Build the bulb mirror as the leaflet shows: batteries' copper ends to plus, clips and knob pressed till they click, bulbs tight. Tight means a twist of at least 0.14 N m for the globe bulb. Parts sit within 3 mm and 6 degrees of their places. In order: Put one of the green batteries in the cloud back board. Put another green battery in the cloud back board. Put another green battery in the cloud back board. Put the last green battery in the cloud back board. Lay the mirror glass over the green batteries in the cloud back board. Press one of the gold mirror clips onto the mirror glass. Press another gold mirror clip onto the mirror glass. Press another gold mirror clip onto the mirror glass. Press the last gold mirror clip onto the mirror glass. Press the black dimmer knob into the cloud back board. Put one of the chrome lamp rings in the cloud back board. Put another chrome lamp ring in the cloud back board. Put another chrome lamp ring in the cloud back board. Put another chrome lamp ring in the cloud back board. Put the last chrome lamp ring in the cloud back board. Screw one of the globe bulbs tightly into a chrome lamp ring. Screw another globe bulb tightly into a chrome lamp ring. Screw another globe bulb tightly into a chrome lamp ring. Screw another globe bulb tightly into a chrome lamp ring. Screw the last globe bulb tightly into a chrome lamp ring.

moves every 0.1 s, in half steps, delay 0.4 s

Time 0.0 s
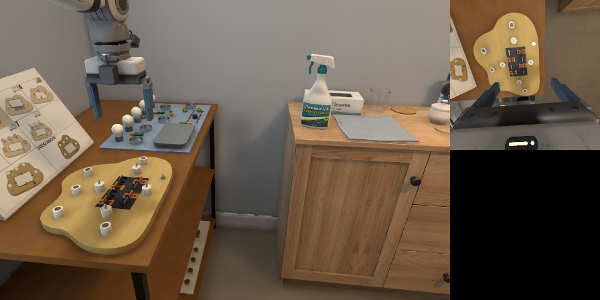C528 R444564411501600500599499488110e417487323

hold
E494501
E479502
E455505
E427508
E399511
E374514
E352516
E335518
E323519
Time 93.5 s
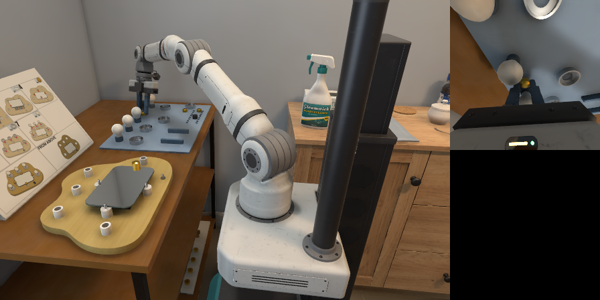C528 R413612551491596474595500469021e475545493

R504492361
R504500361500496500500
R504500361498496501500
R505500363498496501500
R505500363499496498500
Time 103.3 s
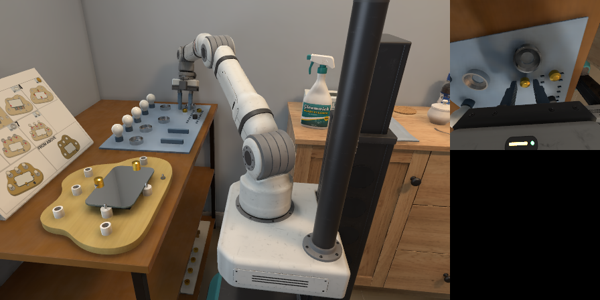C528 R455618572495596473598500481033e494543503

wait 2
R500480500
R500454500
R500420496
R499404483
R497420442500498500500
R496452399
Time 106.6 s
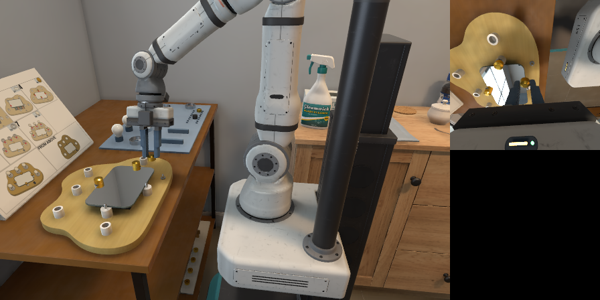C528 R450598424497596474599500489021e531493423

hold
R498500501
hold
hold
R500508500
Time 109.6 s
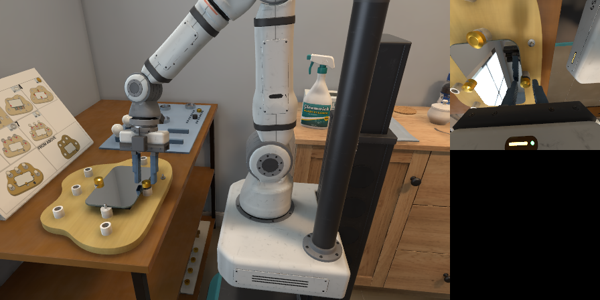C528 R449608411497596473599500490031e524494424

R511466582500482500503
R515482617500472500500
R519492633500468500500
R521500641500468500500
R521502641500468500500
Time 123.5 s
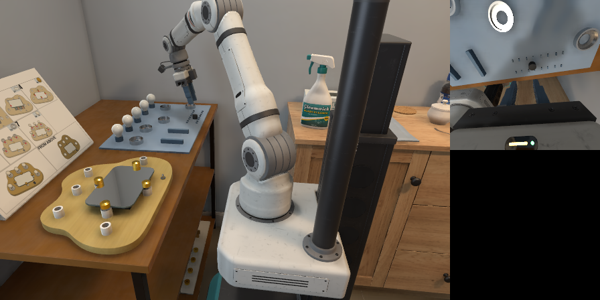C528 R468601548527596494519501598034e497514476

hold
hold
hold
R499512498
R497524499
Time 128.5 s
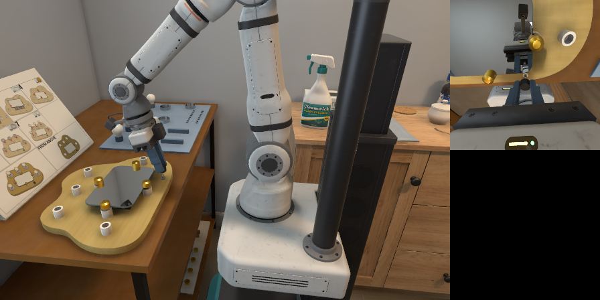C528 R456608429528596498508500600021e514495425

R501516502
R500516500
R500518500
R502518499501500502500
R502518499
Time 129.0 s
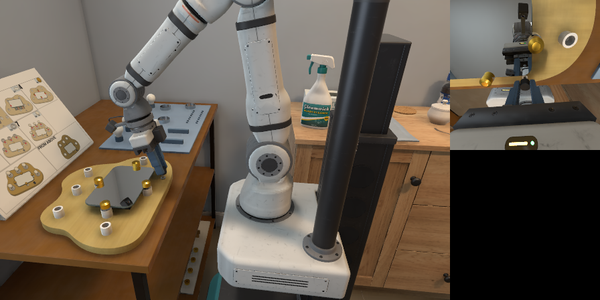C528 R456610430528596498508500600021e512495425

R502514499
R502516499
hold
R502506499
R502498499
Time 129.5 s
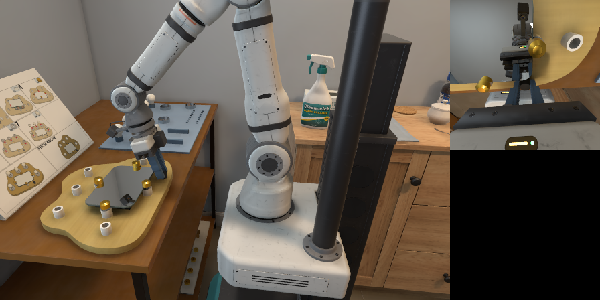C528 R456614429527596498508499600021e510495425

R502496499
hold
hold
R500500500
hold
hold
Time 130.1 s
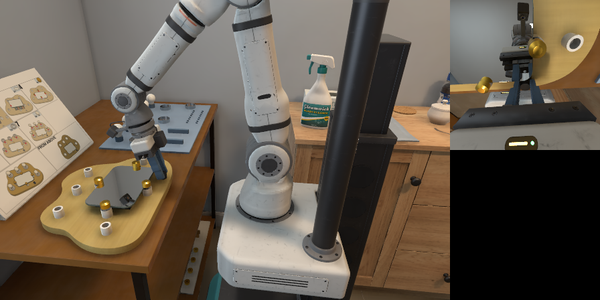C528 R456614430527596498508499600021e510495425

hold
R500498500500500500510
R502496499
hold
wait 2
R500498500
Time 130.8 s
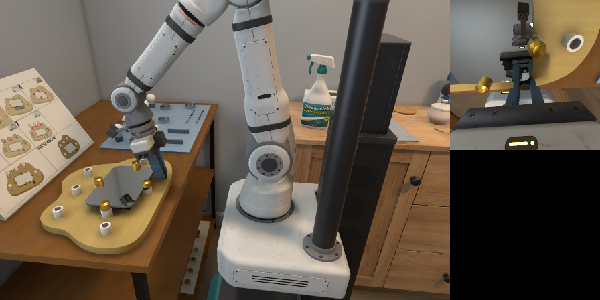C528 R456614429527596498508500600025e510495425

hold
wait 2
R500480500
R499458503
R493436514
R482430534499500503529
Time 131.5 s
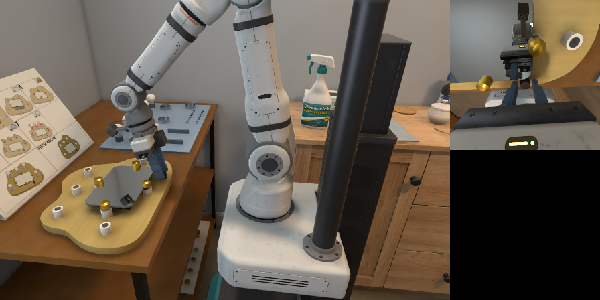C528 R456613429527596498508500600031e510495425

R464450568499500509500
R448478598501500513500
R440498615501500513500
R437502618502500514500
R439502617503500516500
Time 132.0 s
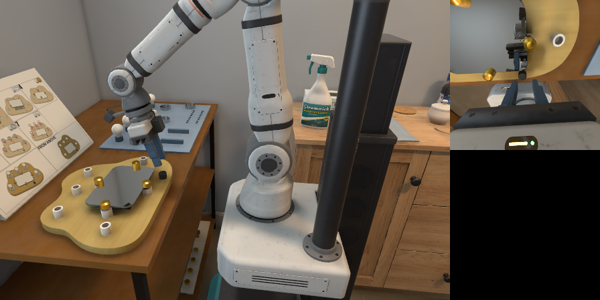C528 R454602432526596498508500600031e517494425

R437502618504500516500
R437502618504500514500
R437502618504500514500
R439506617503500516500
R442516609502500514500
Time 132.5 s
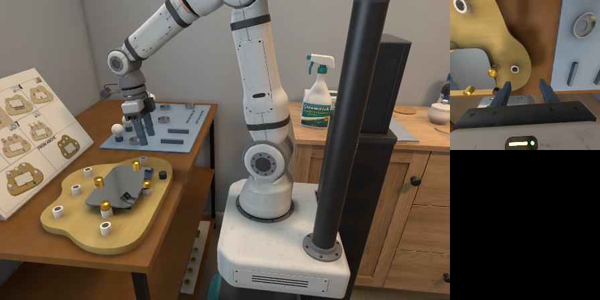C528 R440599459515599498508501600060e508496431

R458544581502500510500
R474568546502500506500
R490568517
R498550505
R500526500
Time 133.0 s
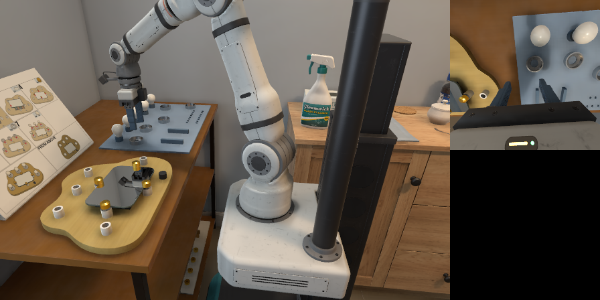C528 R425600488503600499508501600060e495501444

hold
hold
hold
R498508496
R497516493
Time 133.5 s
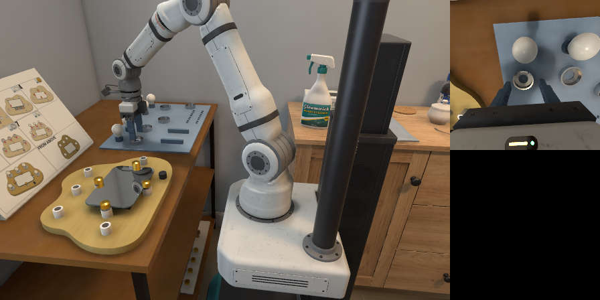C528 R421614494501600500508500600060e488506450

R498522494
R499518498
R500512500
hold
hold
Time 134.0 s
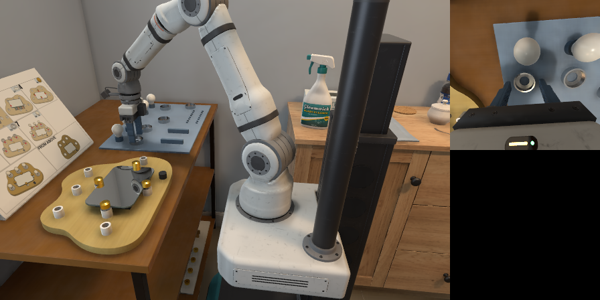C528 R421616493500600500508500600060e487506450

R502500499501500502460
R502500499501500502460
R500500500500500500460
hold
R500500500500500500460
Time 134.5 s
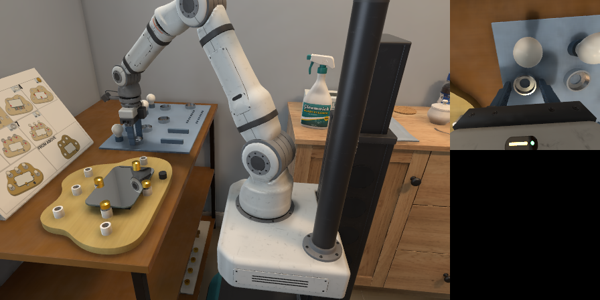C528 R421618493500600500508500600060e486507451

R500500500500500500490
R500500500500500500490
R500500500500500500490
hold
hold
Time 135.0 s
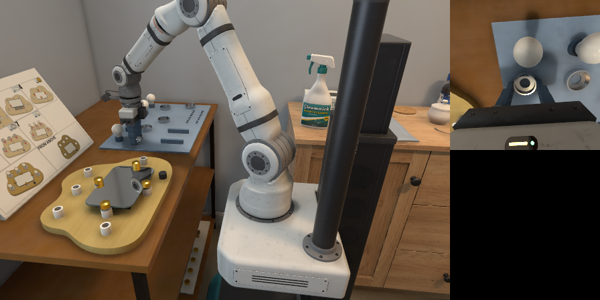C528 R421618493500600500508500600046e486507451

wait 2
R500478500
R500454500
R498420494
R495406483
R483420444
R471452406
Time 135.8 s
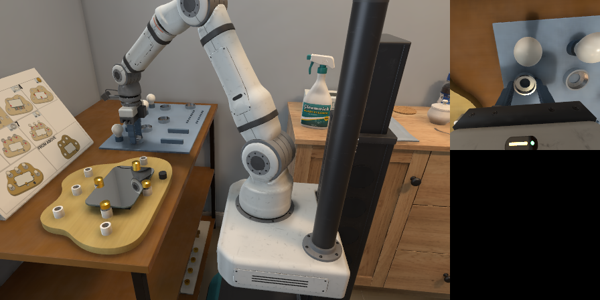C528 R421615493500600500508500600046e487507451

R462480379
R459494372
R460500369
R460502369
R461500371
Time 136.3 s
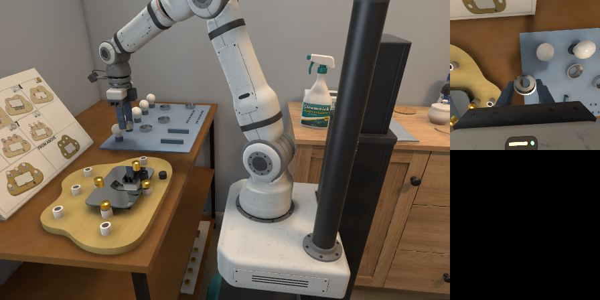C528 R417598480500600501508499600046e493502442

R460504376
R467522397
R474544424497500499500
R487552460
R494546485
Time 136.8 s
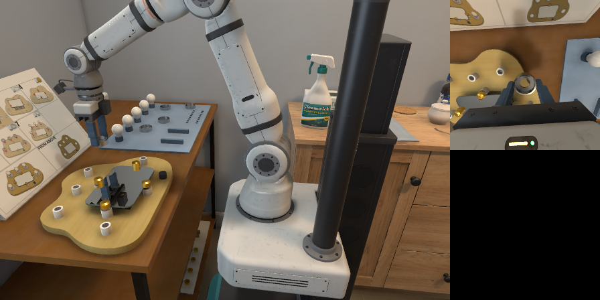C528 R407598447500600501508499600046e492501432

R499526498
hold
hold
hold
R502502499
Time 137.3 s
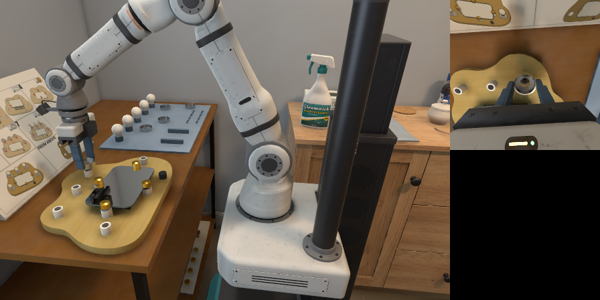C528 R402608433500600500508500600046e485503427

R502504499
R500510500
R500516500
R500524500
R502526499
R502532499
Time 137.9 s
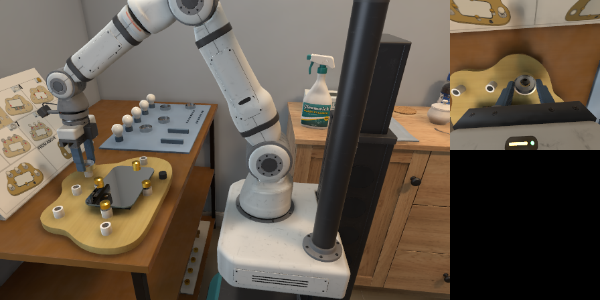C528 R403609433500600500508500600046e484504427

R500522500
hold
hold
hold
R500500500500500500500
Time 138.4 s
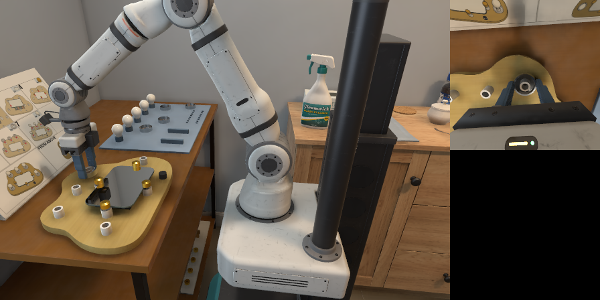C528 R402614433500600500508500600046e481505427

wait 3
R500500500500500500510
R500502500
hold
R501502502
hold
hold
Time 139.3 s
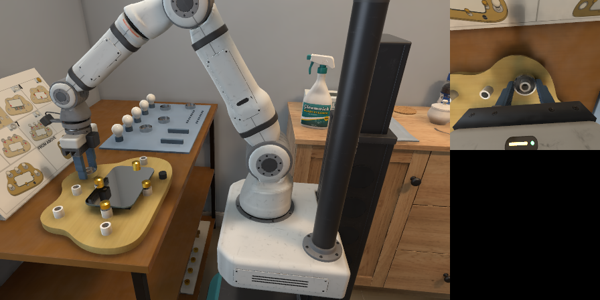C528 R402615433500600500508500600048e481505427

hold
R500478500
R501454502
R503424512
R506414530500500500504
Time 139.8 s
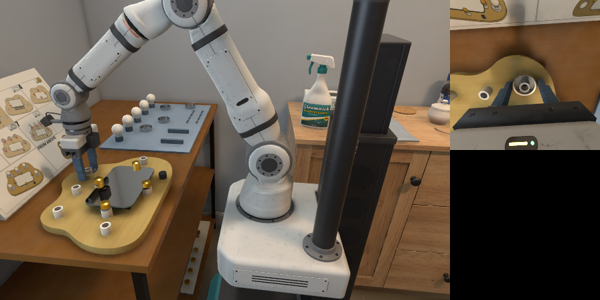C528 R403615433500600500508500600056e481505427

R516436569
R526472606
R532496627
R534500631
R534500631
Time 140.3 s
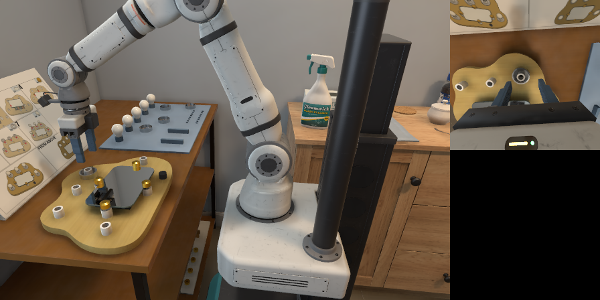C528 R403600438499600500508500600058e487502428

R530500633
R530500633
R532500632
R532502632
R532502632
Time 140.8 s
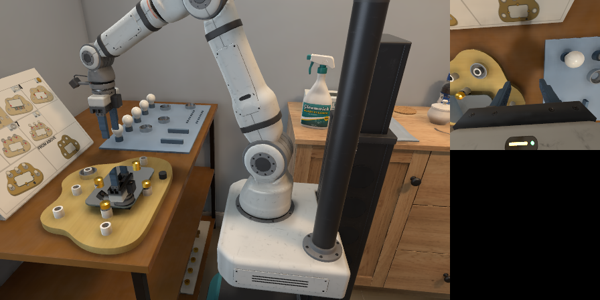C528 R411599470500600499508501600060e491502437

R530504633
R529510625
R522538593
R513566557
R506568524
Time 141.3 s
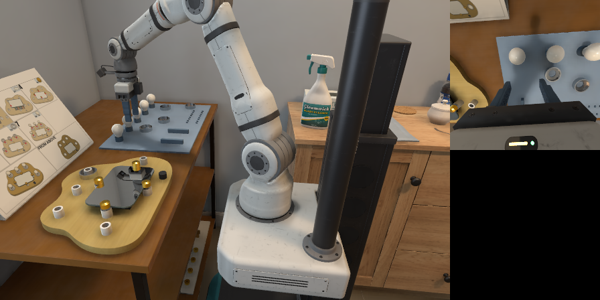C528 R419599503500600499508501600060e490505451

R501552508
R502526499
hold
hold
hold
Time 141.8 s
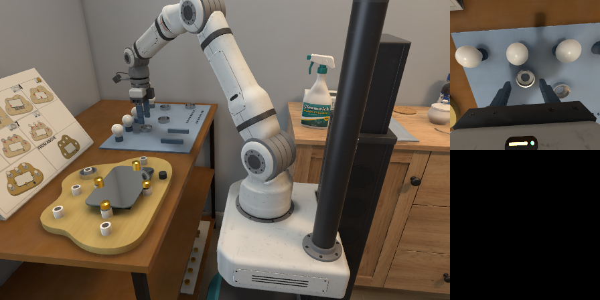C528 R423610520500600499508501600060e486512463

hold
R500512500
R501524502
R501530502
R500524500
hold
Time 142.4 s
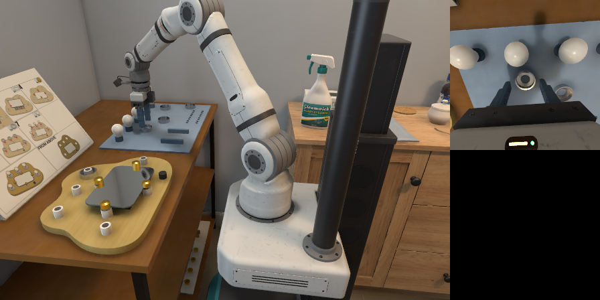C528 R423613520500600500508500600060e485513464

R500504500
hold
R500500500502500499460
R500500500502500499460
R500500500500500500460
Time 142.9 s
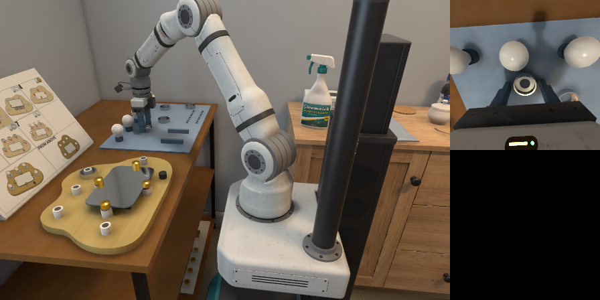C528 R423618520500600500508500600060e483514465

R500500500500500500460
R500500500500500500460
R500500500500500500490
R500500500500500500490
R500500500500500500490
hold
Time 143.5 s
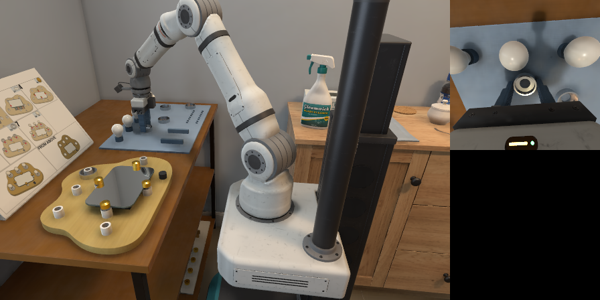C528 R423618521500600500508500600047e483514465

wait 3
R500478500
R499450498
R499414492
R496402476500498500500
R490422435500496500500
R480458391500494500500
R475486365500494500500
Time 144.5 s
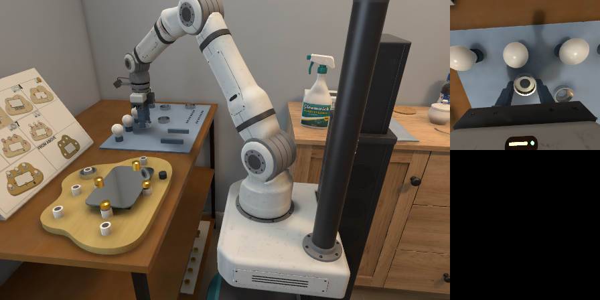C528 R423612520500600500508500600047e485513464

R476496360498494501500
R476500360497494499500
R475500359497494499500
R473500359498492501500
R476500360498492501500
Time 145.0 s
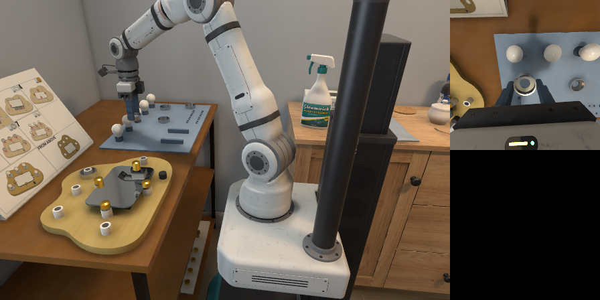C528 R419598498500600501504499600047e491505450

R474500361498494501500
R473502359498494501500
R475502359498494501500
R475500359497494499500
R473500359499494498500
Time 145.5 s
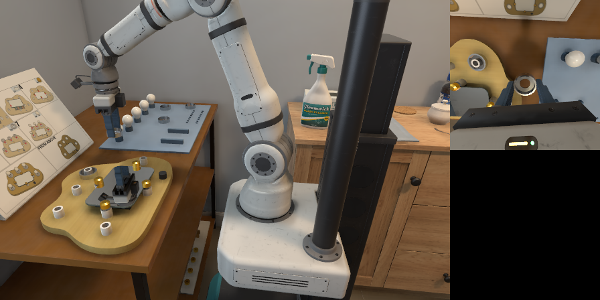C528 R413598462500600501498499600047e494500436

R473504364500494500500
R478524386498494501500
R483542414
R489552453497498499500
R494546481
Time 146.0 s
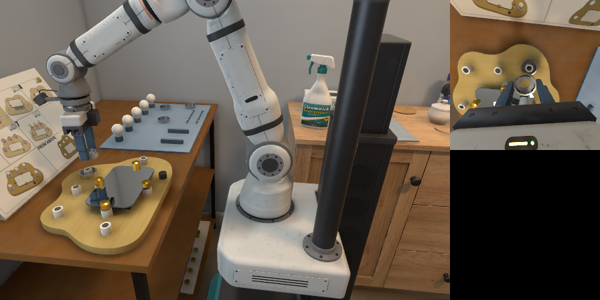C528 R407598427500600501493499600047e492500426

R499528498
hold
hold
R500500500
hold
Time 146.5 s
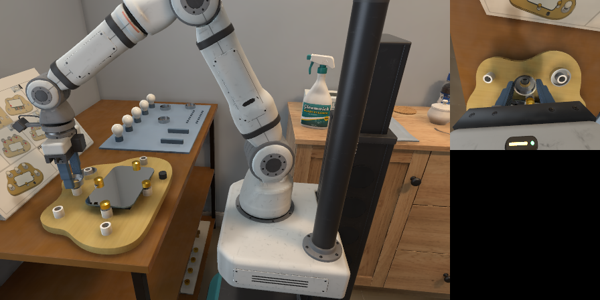C528 R404608411500600500490500600047e485503419

R500504500
R500512500
R500520500
R500524500
R500524500
R500522500501500502500
R500516500
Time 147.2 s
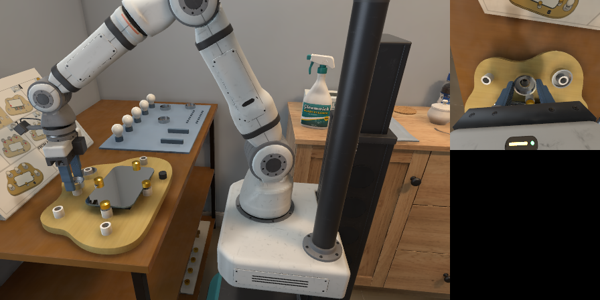C528 R404610411500600500490500600047e484504419

hold
hold
R500502500500500500510
R500502500500500500509
hold
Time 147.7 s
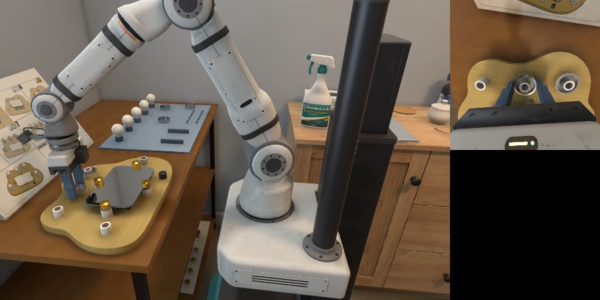C528 R404615411500600500490500600047e482505419

hold
hold
hold
R500476500
R501452502
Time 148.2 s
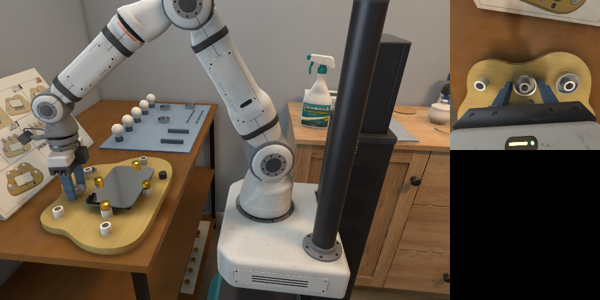C528 R404616411500600500490500600056e482505419

R504424516
R511416537500500500504
R519438576
R530472611
R534496631
R535500633
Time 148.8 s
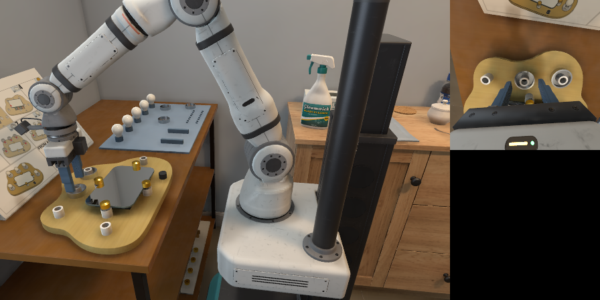C528 R404607412500600500490500600056e486503420

R535502633
R534500636
R534500636
R534500636
R534502636
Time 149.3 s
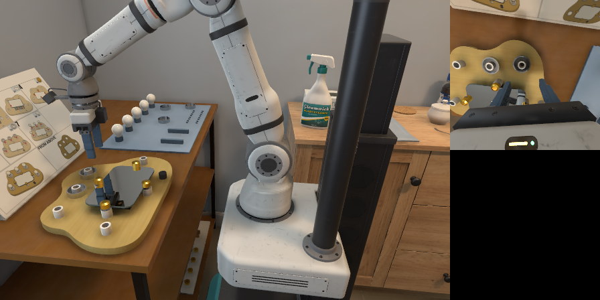C528 R411599439500600500490500600060e495499428

R534500636
R536500635
R534500636
R534500636
R534502637
